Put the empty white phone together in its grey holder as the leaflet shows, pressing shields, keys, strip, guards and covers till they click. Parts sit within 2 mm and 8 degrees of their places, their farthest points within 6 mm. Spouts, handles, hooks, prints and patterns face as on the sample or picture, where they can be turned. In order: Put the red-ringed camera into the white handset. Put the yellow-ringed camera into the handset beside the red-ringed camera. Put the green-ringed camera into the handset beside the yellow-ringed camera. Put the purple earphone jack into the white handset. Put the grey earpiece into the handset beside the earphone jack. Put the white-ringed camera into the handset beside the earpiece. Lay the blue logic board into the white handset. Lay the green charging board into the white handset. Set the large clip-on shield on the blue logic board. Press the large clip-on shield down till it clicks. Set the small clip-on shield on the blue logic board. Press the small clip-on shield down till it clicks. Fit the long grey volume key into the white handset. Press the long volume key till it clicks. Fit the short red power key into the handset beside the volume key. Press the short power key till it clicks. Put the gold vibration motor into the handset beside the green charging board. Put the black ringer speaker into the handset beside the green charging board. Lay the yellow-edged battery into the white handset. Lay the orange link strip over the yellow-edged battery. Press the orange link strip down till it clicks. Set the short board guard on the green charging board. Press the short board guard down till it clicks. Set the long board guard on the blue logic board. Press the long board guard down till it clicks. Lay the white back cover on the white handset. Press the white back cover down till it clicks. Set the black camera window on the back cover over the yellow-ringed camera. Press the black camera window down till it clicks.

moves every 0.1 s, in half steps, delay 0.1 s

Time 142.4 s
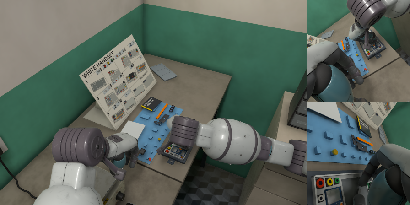C541 R532690415537591518468494595008t524537633i526579635m508554593e631672376 L481654355500600500455501411030t521467653i530417655m506417654e463650233

R500496500t500505500i501495500
R500496500e500494506
R500496500i501496500
R500496500t500498500i500499500
R500496498498492500500t500500499i500498499m500500499
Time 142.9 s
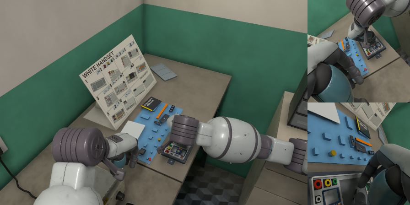C541 R532689415537591518468494595002t524542633i527574636m508554593e631671377 L481654355500600500455501411030t521467653i530417655m506417654e463650233

R502496500494482502500t500499500i500499500m500501500
R502494500492472504500
R502496500490466504500t500502499i500498499m500500499
R502496500488464504500t500501500i499500500m500500501
R502496498488464504500t500501500i500499500m501500500
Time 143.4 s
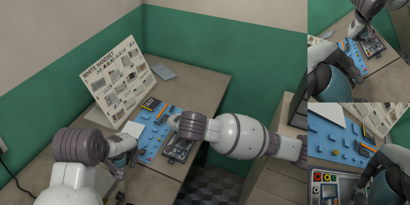C541 R532688415532592520452498588002t524541633i527572635m508555592e638667379 L481654355500600501455501411030t521467653i530417655m506417654e463650233

R502496500488462504500t500503499i500498499m500500498
R502496500488462504500t500502500i500501500m500500501
R504494500488464506500t500501501m500500501e552462506
R504496500488464506500
R502496502488462504500
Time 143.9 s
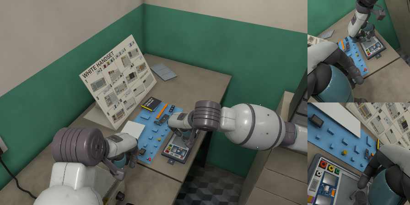C541 R532687415523595520426504567000t524544633i527572635m508554593e651659381 L481654355500600501455501411030t521467653i530417655m506417654e463650233

R500496502488462504500
R500496504488464506500
R502498504488464504500
R502498504488462504500
R500498504488462504500
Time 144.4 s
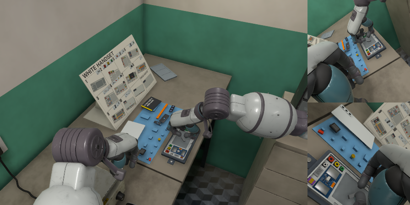C541 R532686415513598516408506538000t524544633i527573635m509554593e661650382 L481654355500600501455501411030t521467653i530417655m506417654e463650233

R500500504488464504500
R500500506488464504500
R502500506486464504500
R500500506486464504500
R500500506488464504500
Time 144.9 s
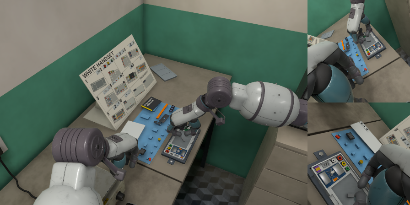C541 R532686416505599509400505505000t524544633i527573635m509554593e664643385 L481654355500600501455501411030t521467653i530417655m506417654e463650233

R500502504488464504500
R500502504490470504500
R498502504492476502500
R500504504496486500500
R500504502
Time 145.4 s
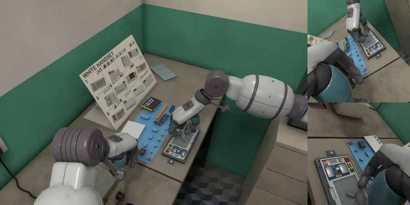C541 R532686417500600501403500476000t524544633i527573635m509554593e661641388 L481654355500600500455500411030t521467653i530417655m506417654e463650233

R500504500
R500502500
hold
hold
R502506498
R502510494
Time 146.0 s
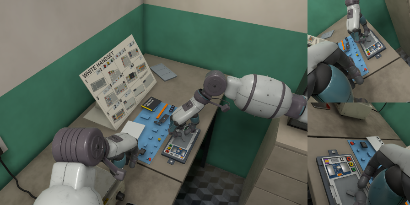C541 R532687417500600500403500474000t524544633i527573635m509554593e660642388 L481654355500600501455501411030t521467653i530417655m506417654e463650233

R504512492
R504512492
R502512492
R502512494
R502512496
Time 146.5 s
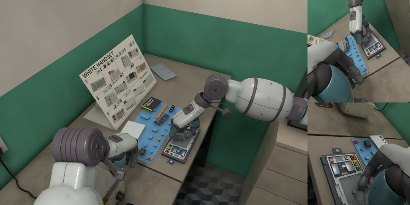C541 R532690415500600501403500474000t524544633i527573635m509554593e661643387 L481654355500600501455501411030t521467653i530417655m506417654e463650233

R502510498
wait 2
Rt500502500i500499500
Rt500505500i501495501
hold
Rt500504500i501495500
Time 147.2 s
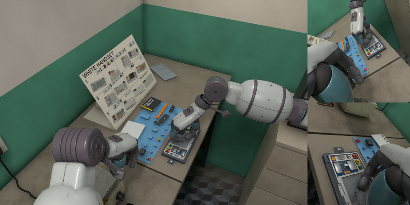C541 R533692415500600501403500474000t524546633i527572636m509554593e661644386 L481654355500600501455501411030t521467653i530417655m506417654e463650233

Rt500499499i500499499
Rt500501498i500497498m500500499
Rt500503497i500496497m500499496
hold
Rm500500496
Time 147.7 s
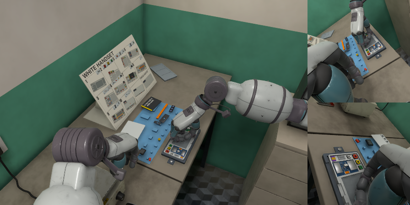C541 R533692415500600501403500474000t524546633i527569636m509554592e661644386 L481654355500600500455501411030t521467653i530417655m506417654e463650233

Rm500500496
R500494500t501504499m500500496
R500488500m500500496
R500484500
R500484500m500500497
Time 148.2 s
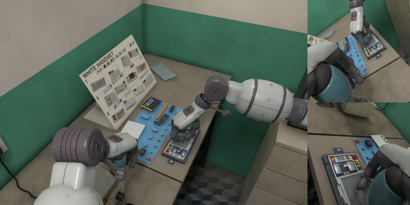C541 R533690415500600501403500474000t524546633i527569635m509554585e661643386 L481654355500600500455501411030t521467653i530417655m506417654e463650233

R500486498
R502488496500502500500i501497499m500501498
R506490492500510500500
R508492490500518500500e518510483
R508494488500528502500e521514477
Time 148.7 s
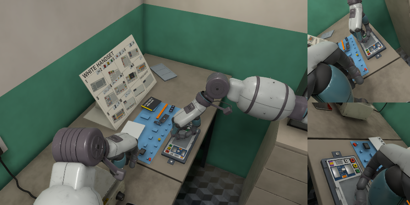C541 R533687414500600501403500477000t524547634i528569636m509555581e663642386 L481654355500600500455501411030t521467653i530417655m506417654e463650233

R508496488500534502500e525514477
R508498488500536500500e523514477
R508500488500538500500
R508498488500538500500
R510502486500536500500
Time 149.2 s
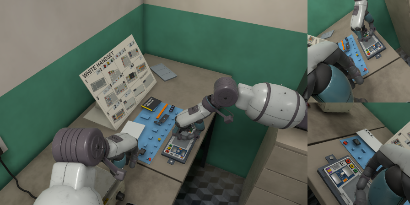C541 R535686411500600500400500506000t524547634i528569636m509555581e669646380 L481654355500600501455501411030t521467653i530417655m506417654e463650233

R508502488502536500500
R508504488502536500500
R506504490500538500500
R506506490500536500500
R506510492500530500500
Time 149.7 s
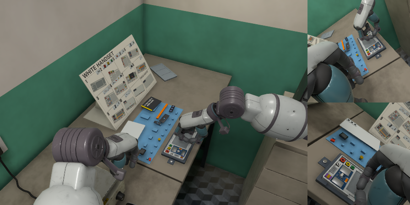C541 R537686408500600500408500539000t524547634i528569636m509555581e671653373 L481654355500600501455501411030t521467653i530417655m506417654e463650233

R504512494502524498500
R502514496502514498500
R500510498
R500506500500500500500
hold
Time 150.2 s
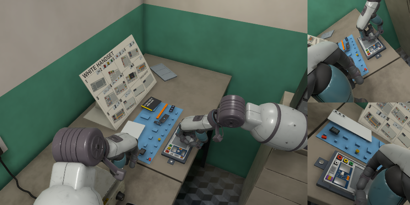C541 R538689406500600501417500555000t524547634i528569636m509555581e670659369 L481654355500600500455501411030t521467653i530417655m506417654e463650233

hold
hold
R500502500
R502504500
R502508500
R500508500
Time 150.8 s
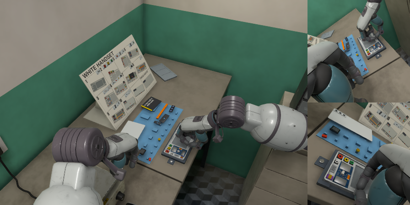C541 R538690406500600500417500555000t524547634i528569636m509555581e670659369 L481654355500600501455501411030t521467653i530417655m506417654e463650233

R500506500
hold
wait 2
Rt500502499i500498499
Rt500499500i500499500
Ri500501500
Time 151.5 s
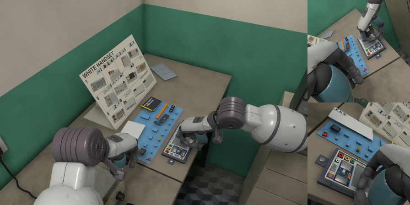C541 R539691406500600500417500555000t524547634i528569636m509555581e670659369 L481654355500600500455501411030t521467653i530417655m506417654e463650233

Rt500499500
Rt500498500i500503500m500500502
Rm500499506
Ri499502500m500500507
Rm500500507
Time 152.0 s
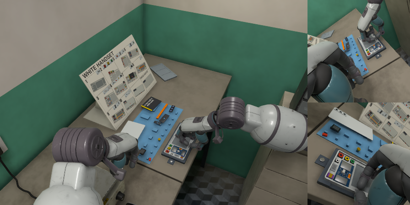C541 R539691406500600500417500555000t524545634i528571636m509554585e670659369 L481654355500600501455501411030t521467653i530417655m506417654e463650233

R502498500m500500505
R504492500m500500504
R508490500
R512494500
R514500500
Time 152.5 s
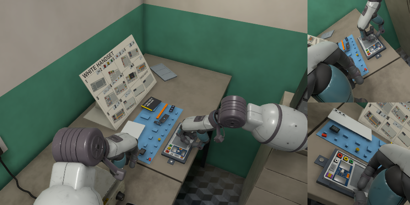C541 R540690407500600501417500555000t524544634i527572636m509554592e671659369 L481654355500600501455501411030t521467653i530417655m506417654e463650233

R512504500
R508506500
R504510500
R500514500
R500520500
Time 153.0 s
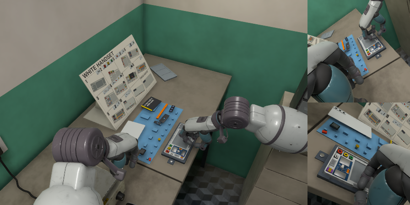C541 R542691406500600501417500555000t524544634i527572635m509554592e673659367 L481654355500600501455501411030t521467653i530417655m506417654e463650233

R500524500
R502528500
R504530498
R504530498i499503504
R504530496i499503506
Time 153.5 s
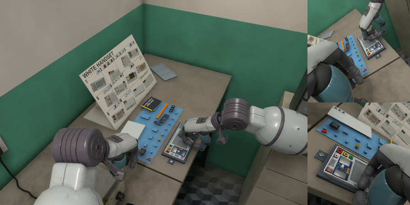C541 R541692407498600501417498555000t524544634i528570631m509554592e673660366 L481654355500600501455501411030t521467653i530417655m506417654e463650233

R504530496i499504507
hold
Ri498505508
Ri498506509
R504526496
R504520496i498507509
R504512498i498508509
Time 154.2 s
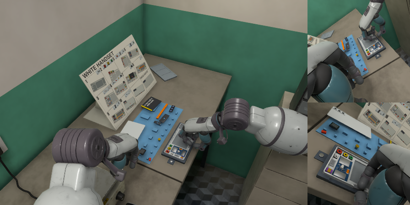C541 R541692407498600501417498555000t524544634i528570633m509554592e673660366 L481654355500600501455501411030t521467653i530417655m506417654e463650233

R504506498i498508508
R502498498
R500488500i498508505
R486482496500498498500
R464478489500492500500i500502500
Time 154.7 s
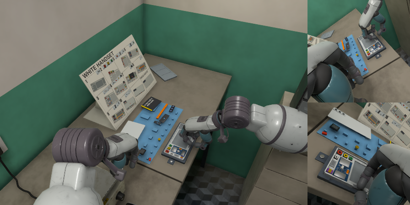C541 R542689406500600500417499555000t524544634i526575641m509554592e673659367 L481654355500600501455501411030t521467653i530417655m506417654e463650233

R443482482500488502500i501495495
R431490478500484502500i502494494
R427498476502482504500
R427500476502482504500
R427502476500482504500
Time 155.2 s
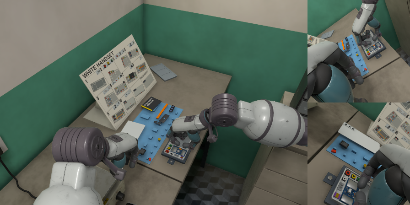C541 R527686402498600501411498545000t524544634i527573636m509554592e663657376 L481654355500600500455500411030t521467653i530417655m506417654e463650233

R425500476500480504500
R425500474502480506500
R427500474502482506500
R433502478500484504500
R445506482500486504500
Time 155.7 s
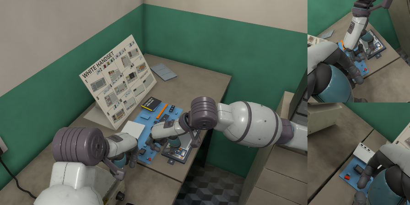C541 R508686395495600502405495529000t524544634i527572636m509554592e647660382 L481654355500600500455500411030t521467653i530417655m506417654e463650233

R464510489500490504500
R484512494
R496510498
hold
hold
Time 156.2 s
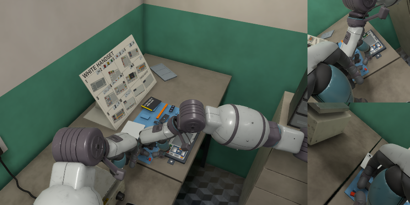C541 R499688392493600502403493523000t524544634i527572636m509554592e639663382 L481654355500600500455500411030t521467653i530417655m506417654e463650233

hold
R500502498
R500506496
R498510494
R498510492
R498510492500498500500
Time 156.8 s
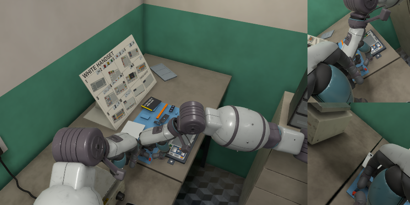C541 R499689391493600502403493523000t524544634i527572636m509554592e639664381 L481654355500600501455501411030t521467653i530417655m506417654e463650233

R498510494
R498510494
R498510494
R498510496
R498508498
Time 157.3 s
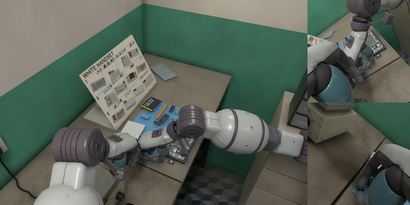C541 R499692390493600502403493522000t524544634i527572636m509554592e639665380 L481654355500600500455501411030t521467653i530417655m506417654e463650233

hold
R500502500
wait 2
Ri500498500
Rt500504500i500495500
Ri500495500
Rt500505500i501495500
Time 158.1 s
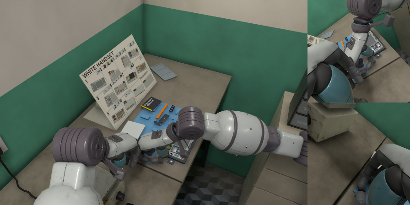C541 R498693389493600502403493522000t524545634i527571636m509554592e639666380 L481654355500600501455501411030t521467653i530417655m506417654e463650233

Rt500500499i500499499
Rt500502498i500497498m500500499
Rm500499496
Rt501504498i501496498
Rm500500496
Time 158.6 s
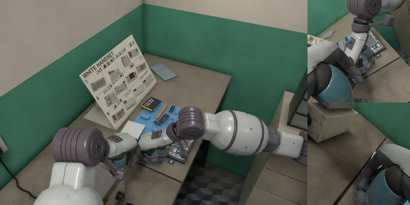C541 R498693389493600502403493522000t524546634i527569636m509554591e639666380 L481654355500600501455501411030t521467653i530417655m506417654e463650233

Rm500500496
R500496502t500503499i500497499m500500496
R500490500i500498499m500500497
R500486500
R500486500
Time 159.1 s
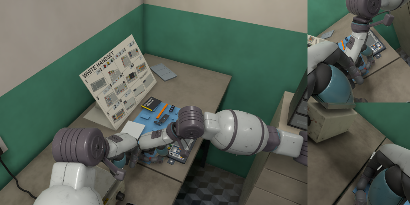C541 R498692389493600502403493522000t524546634i527568636m509554585e639665380 L481654355500600501455501411030t521467653i530417655m506417654e463650233

R502480502m500500501e496498502
R508476504
R526478513500504500500
R549486525500510498500
R565492534500514500500
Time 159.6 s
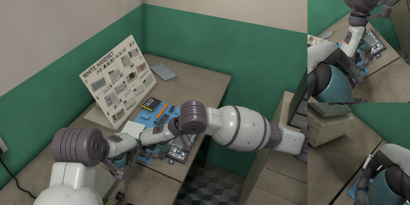C541 R501687391493600502403493523000t524546634i527569636m509554585e641663381 L481654355500600501455501411030t521467653i530417655m506417654e463650233

R573498536500516500500
R577500538500518500500
R577500538500520500500
R575500540500520498500e563490472
R575502540500518498500
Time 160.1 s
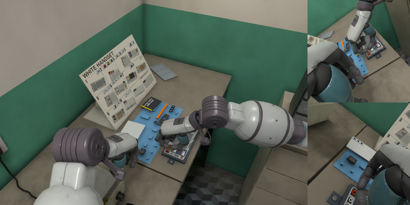C541 R520686400493600503408492537000t524547634i527569636m509554585e659657378 L481654355500600501455501411030t521467653i530417655m506417654e463650233

R575502540500518498500t501503498
R573502538502518498500i501497498m500501499
R559508530502516498500t501504498i501496498m500501498
R543514523500514498500m500501498
R522516513m500500498
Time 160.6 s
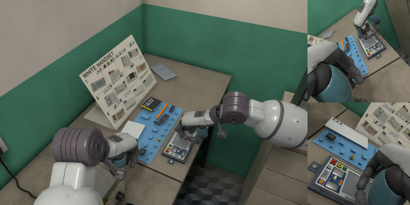C541 R538686410494600504415493551000t524546634i528569636m509555584e673657369 L481654355500600501455501411030t521467653i530417655m506417654e463650233

R508514506t501503499i500497499
R500508500m500499500
Rm500500502
hold
hold
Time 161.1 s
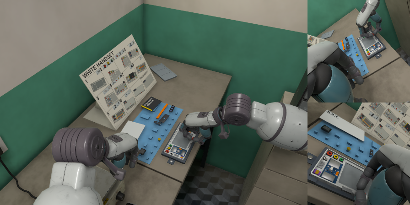C541 R541689412494600504416493554000t524546634i527568636m509554583e675658366 L481654355500600501455501411030t521467653i530417655m506417654e463650233

R500502500
R500506500
R500508500502502502500
R500508500
R500506500500500500500
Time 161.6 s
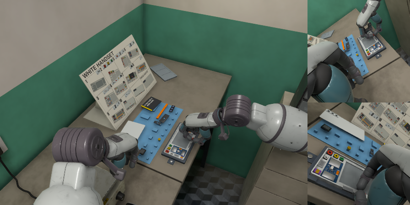C541 R541690412494600505417492555000t524546634i527568636m509555584e675659366 L481654355500600500455501411030t521467653i530417655m506417654e463650233

R500504500
hold
hold
hold
Rt500502499i500499499
Rt500501500i500499500
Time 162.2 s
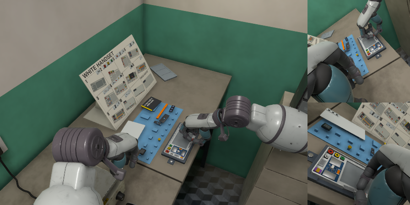C541 R541691412494600504417493555000t524546634i527568636m509555584e675659365 L481654355500600500455501411030t521467653i530417655m506417654e463650233

Rt500499500i500501500
hold
Rt500498500i500502500
Rt500498500i500503500m500500504
Rt500499499m500499506
